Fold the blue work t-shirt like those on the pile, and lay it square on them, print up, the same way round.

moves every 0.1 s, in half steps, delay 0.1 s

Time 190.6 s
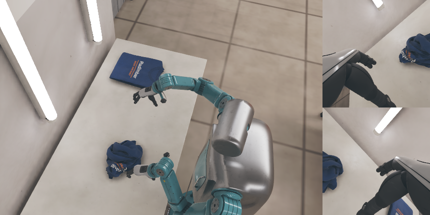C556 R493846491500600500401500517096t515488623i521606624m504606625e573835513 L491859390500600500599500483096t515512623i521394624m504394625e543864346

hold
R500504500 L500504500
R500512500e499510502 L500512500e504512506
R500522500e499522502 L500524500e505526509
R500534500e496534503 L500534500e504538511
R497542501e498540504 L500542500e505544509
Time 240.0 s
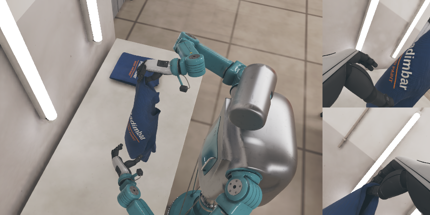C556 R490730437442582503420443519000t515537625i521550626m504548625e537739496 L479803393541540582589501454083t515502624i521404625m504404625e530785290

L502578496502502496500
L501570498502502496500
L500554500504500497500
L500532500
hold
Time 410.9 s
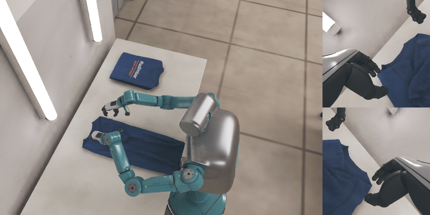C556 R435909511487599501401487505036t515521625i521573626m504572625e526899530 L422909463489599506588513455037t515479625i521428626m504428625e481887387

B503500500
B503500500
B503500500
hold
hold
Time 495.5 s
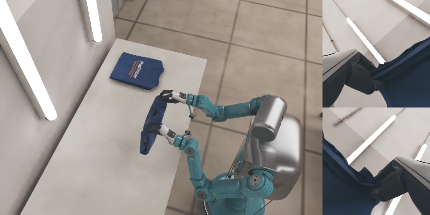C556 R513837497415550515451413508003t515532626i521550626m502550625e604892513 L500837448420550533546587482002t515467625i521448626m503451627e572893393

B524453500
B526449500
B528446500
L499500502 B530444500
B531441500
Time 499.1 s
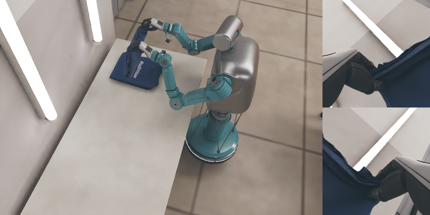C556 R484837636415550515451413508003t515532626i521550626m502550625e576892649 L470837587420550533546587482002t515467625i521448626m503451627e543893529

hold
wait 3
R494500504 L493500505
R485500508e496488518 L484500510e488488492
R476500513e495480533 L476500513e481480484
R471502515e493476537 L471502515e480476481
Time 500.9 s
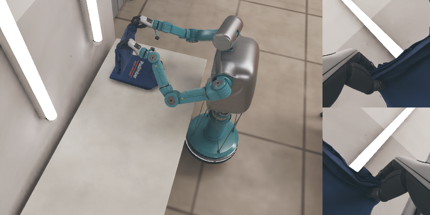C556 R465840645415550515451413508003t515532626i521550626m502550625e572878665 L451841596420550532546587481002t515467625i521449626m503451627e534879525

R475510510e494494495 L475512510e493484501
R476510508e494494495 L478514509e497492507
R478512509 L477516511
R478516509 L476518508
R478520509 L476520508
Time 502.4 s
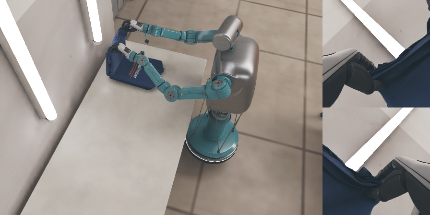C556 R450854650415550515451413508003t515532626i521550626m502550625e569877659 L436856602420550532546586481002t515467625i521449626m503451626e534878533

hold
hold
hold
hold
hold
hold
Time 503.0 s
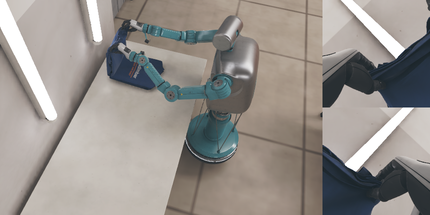C556 R450854650415550515451413508003t515532626i521550626m502550625e569877659 L436856602420550532546586481002t515467625i521449626m503451626e534878533

hold
hold
R501508498 L501508498
R501516498 L500516496
R500524496 L500524496
R502528496 L500528496
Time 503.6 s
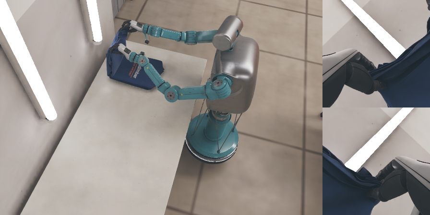C556 R450856650415550515451413508003t515532626i521550626m502550625e569879658 L436859602420550532547586481002t515467625i521448626m503451626e535880533

R507530495 L504528495501500498500
R512526494499502497500 L512526494
R516526494 L516524494499498497500
R520524494500500496500 L520524494
R524524496 L522522495499500497500e508516479
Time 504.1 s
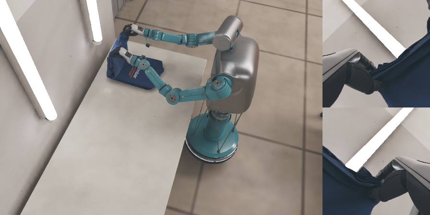C556 R453864649416551515449414509003t515532626i521550626m502550625e573885658 L439866600420552531548586481002t515467625i521449626m503451626e538886531

R525524494499500497500e520518514 L522520495499500497500e506514478
R523524493499500497500e518518513 L520522494497500496500e510518485
R521524493498500495500 L520522494498500495500
R522522495 L522520495
R523522493500500496500 L522520495499500497500
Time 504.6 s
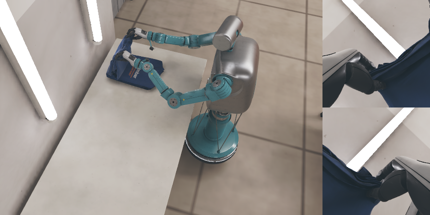C556 R459870647417554514447416510003t515532626i521550626m502550625e578890660 L445872599422554531551584480002t515467625i521449626m503451626e541890527

R523522493 L523520493499500497500
R523522493499500497500 L523520493499500497500
R525522494499500497500 L521522493497500496500
R525520494500500496500 L522520495
R523522493500500496500 L522518495499500497500
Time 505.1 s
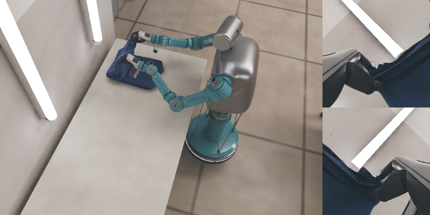C556 R466876645419557514444418510003t515532626i521550626m502550625e583895661 L451878597423557530553582479002t515467625i521449626m503451626e544895523

R523520493499500497500 L522520495500500496500
R523522493499500497500 L523520493
R525522494500500496500 L523520493497500496500
R525522494500500496500 L523520493497500496500
R523520493 L522520495
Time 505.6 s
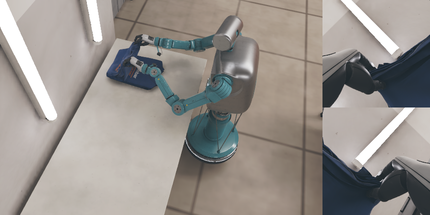C556 R472882644421559514442419510003t515532626i521550626m502550625e588900662 L457883596425559529555581478002t515467625i521449626m503451626e548900520

R523520493499500497500 L522520495499500497500
R523522493500500496500 L523520493500500496500e512510484
R523522493499500497500 L524522496
R523522493499500497500 L522522495499500497500
R525522494499500497500 L522522495497500496500
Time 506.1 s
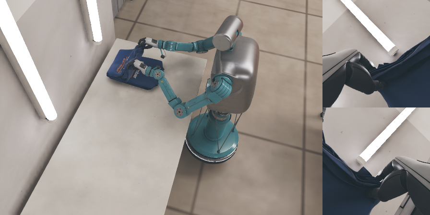C556 R479888642422561514440421511003t515532626i521550626m502550625e594904662 L464889594427561529557579478002t515467625i521449626m503451626e553903517

R523522493500500496500 L523520493
R522522495e519510507 L523520493499500497500
R523520493499500497500e519510507 L523520493499500497500
R525522494499500497500e521512501 L522522495499500497500
R523522493499500497500e522510500 L523522493499500497500
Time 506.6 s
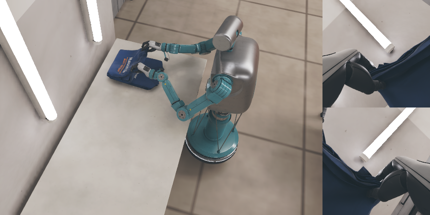C556 R485894640424564513437423511003t515532626i521550626m502550625e600907663 L470894593428563529559577477002t515467625i521449626m503451626e557907515

R522522495499500497500 L523522493499500497500
R522520495499500497500 L522520495499500497500
R520518496 L518518495499500497500
R515514496499500497500 L513512495499500497500
L508508497
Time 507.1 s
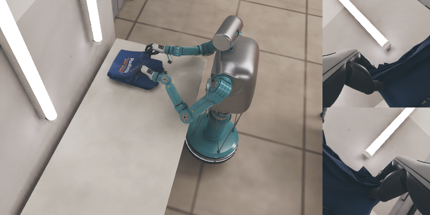C556 R491899639425565513436424511003t515532626i521550626m502550625e605909663 L476900591430565528561576476002t515467625i521449626m503451626e562910512

hold
hold
hold
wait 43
R505502498 L504500500
R511504496 L510502498
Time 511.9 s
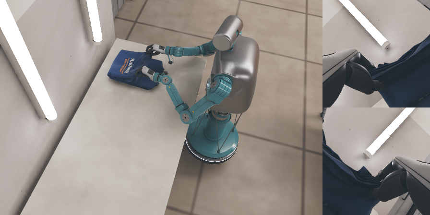C556 R492900639426566513435424512003t515532626i521550626m502550625e605910663 L476900591430566528561575476002t515467625i521449626m503451626e562910512

R516504494501500498500 L515502496
R518504495 L519504493
R520506496 L520506494499500497500
R520508496 L520506496
R520510496501500498500 L518506495
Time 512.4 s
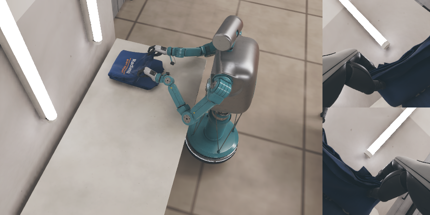C556 R496901638426566513435425511003t515532626i521550626m502550625e609911663 L481901590431566528562575476002t515467625i521449626m503451626e565911511

R518510495 L518508495e506502487
R518510495 L515508496e506502487
R516510494499500497500 L515510496499502497500e511504492
R516510494 L515510496e512506493
R516512494 L515510496e512506493
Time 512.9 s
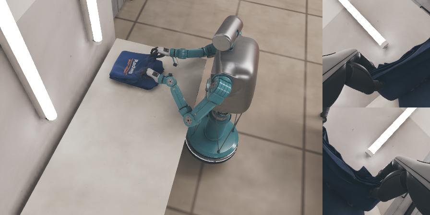C556 R501904636427567513434426511003t515532626i521550626m502550625e613913662 L485904589431567528562574475002t515467625i521449626m503451626e568912508

R515514496 L515512496e513506495
R515514496 L515514496e513504495
R515514496 L512516497498500499500
R514514498499500497500 L512516497
R512514499 L511514496499500497500
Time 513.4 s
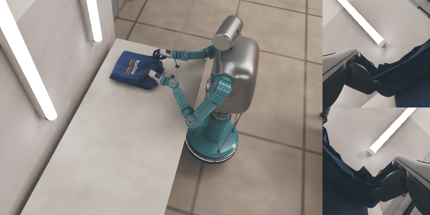C556 R505908635427567513433426511003t515532626i521550626m502550625e618914662 L489907588432568528563574474002t515467625i521449626m503451626e572914506

R507510499 L508510497
R505506498 L503506499
hold
R500500500
hold
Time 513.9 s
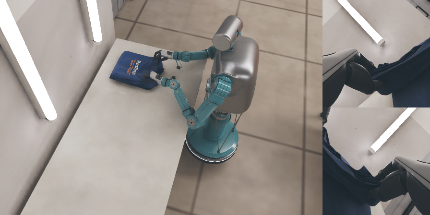C556 R507910635428568513433427511003t515532626i521550626m502550625e619914661 L490909588432568528563573474002t515467625i521449626m503451626e573914506

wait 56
R503504504 L504504502
R505506507 L506508505
R506508510 L509510509500498500500
R508510511 L508512511
R508514511 L508514511
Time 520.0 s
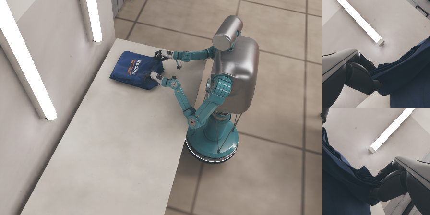C556 R508911637428568513433427511003t515532626i521550626m502550625e621914662 L492911589432568527563573475002t515467625i521449626m503451626e575915508

R507514508 L507514508
R506514505e508500506 L509514504
R507514503e509500504 L508516502
R508516502e512502499 L506516501
R506518501e511502496 L506516501
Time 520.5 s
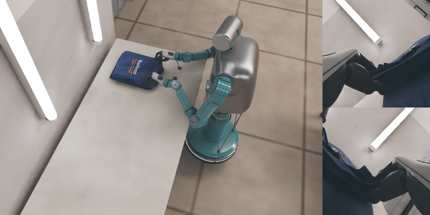C556 R510915638428568513433427511003t515532626i521550626m502550625e625915663 L494915590432568527563573475002t515467625i521449626m503451626e578917509

R506518501 L506518501
R504518500 L504518500
R504516500 L503516499
R504512500 L503512499
L502508501
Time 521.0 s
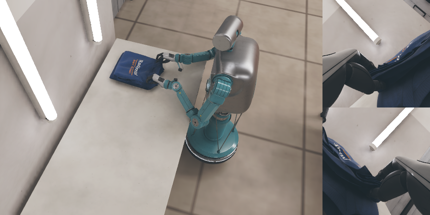C556 R511919638428568513433427511003t515532626i521550626m502550625e627915662 L495919590432568527563573475002t515467625i521449626m503451626e580917509

R500504500 Lt505457478
hold
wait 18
R500498500 L500500500t505457479
R500496500t504537484i498481490m503494496 L500496500t503465485i498518491m502508494
R500494500t501511496i500507501m502511501 L500494500t501491496i500495500m501488500
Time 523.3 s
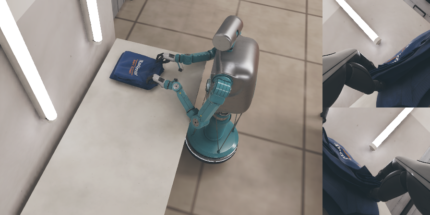C556 R511919638428568513433427511003t515532626i521550626m502550625e627915662 L495919590432568527563573475003t516467625i521449626m504451626e580917509

R500492500t500484499i500524501m500529501 L499494502t499517499i500475500m500472500
R500490500t500475499i500530500m501531500 L499492502t499526500i500470500m499468500
R500490500t500471499i499525497m501524499 L500492500t499529499i499471498m499476498
R500492500t500485499i500516498m501511499 L500492500t500514499i499486498m500488498
R500494500i500506499m500503500 L500494500t500508499i499496499
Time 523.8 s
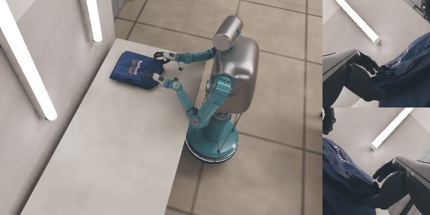C556 R511917638428568513433427511058t515510624i521583625m504584625e626915663 L495917590432568527563573475058t515489624i521415625m504416625e579917509

R500494500 L500494500t500505500
R500492500t500498500 L500492500i500501501m500500501
R500490500t500501500 L498492499
R500492500 L498492499t500499500
R500492500 L500492500t500498500
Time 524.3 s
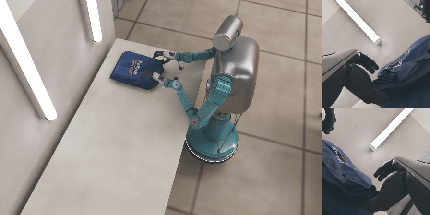C556 R511915638428568513433427511061t515508624i521585625m504584625e626915663 L495915590432568527563573475063t515493624i521416625m504415626e579917509

R500492500 L500492500
hold
L500498500
hold
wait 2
R505500498 L505500498
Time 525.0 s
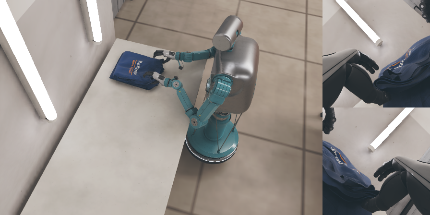C556 R511914638428568513433427511061t515508624i521585625m504584625e625915664 L495914590432568527563573475062t515492624i521416625m504415626e578917509

R512500497499502497500 L512500497
R519500493 L519500493e504498487
R521500493 L521498493498502499500e505498485
R523498493 L521498493e511502487
R525498494 L523498493499500497500e513502491
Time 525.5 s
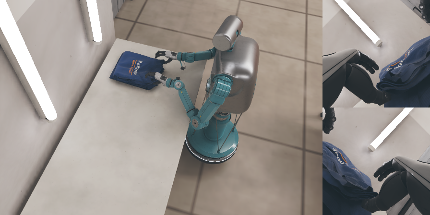C556 R516914637429569513432428512061t515508624i521585625m504584625e629915663 L500914589433569527564573474062t515492624i521416625m504415626e580917506

R523496493 L523496493
R523496493499500497500 L524496492
R523498493 L524498492
R521498493e513498506 L523496493
R520498494 L522496495
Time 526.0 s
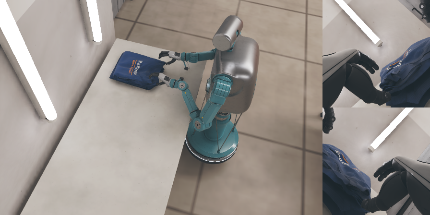C556 R522913635430570513431429513061t515508624i521585625m504584625e633915664 L506913587433569527564572474061t515492624i521416625m504415626e585917504

R520494494 L522496495499500497500
R521494493501500498500 L523496493
R521494493 L523494493
R519494493499500497500 L523492493
R518492495 L521494493
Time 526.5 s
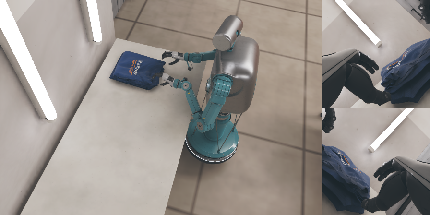C556 R528911633431571512430429513061t515508624i521585625m504584625e637915664 L512911585434570527565571474061t515492624i521416625m504415626e589918502

R520492496 L521494493499500497500
R520492494 L523492493
R519492493501500498500 L523490493e506500492
R518492495 L523490493e504498491
R516490494 L520490494e508500493
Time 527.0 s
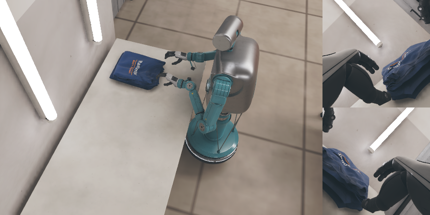C556 R533909632431572513429430513061t515508624i521585625m504584625e640915664 L519909583435571526566570473061t515492624i521416625m504415626e591918500

R516490494498500499500 L520490494499500497500e512500497
R513490495 L518492495e510500498
R511494496 L513494495
R505496498501500498500 L507498499
hold
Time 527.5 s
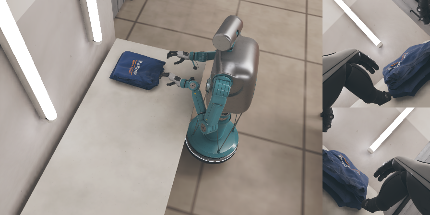C556 R536907631432572512429431513061t515508624i521585625m504584625e642914663 L523907582436572526567569473061t515492624i521416625m504415626e594918499

R500500500 L500500500
hold
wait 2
L492496503499500497500t500493501i500505500m500506500
L486492506498500495500t500488501i500511500m500511500
L480490510497500492500t500488500i500512500m500512500
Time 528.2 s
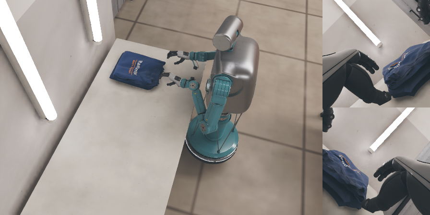C556 R536907631432572512429431513061t515508624i521585625m504584625e642914663 L522906583437573526568568473055t515489625i521418626m504418626e592918501

L475490510496500489500t500490500i500512500m500513500
L472490511494500488500t500490500i500513500m500513500
L471490510494500488500t500490500i500513500m500513500
L471494510494500488500t500489500m500507500
L472494511496500489500t500490499i500507499m500506499
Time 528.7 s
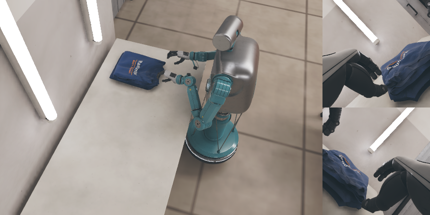C556 R536907631432572512429431513061t515508624i521585625m504584625e642914663 L515904585444580523574560470019t516472625i521438626m504438626e582917508

L472496511496500489500t500492497i500507498m500504498
L473498509496500489500t500499500i500502500m500503500
L471498508496500489500t500498499i500501499m500501499
L473498509494500488500t501487496i500508497m500504498e461488521
L471498510496500489500t500499500i500499500m500501500e452482512
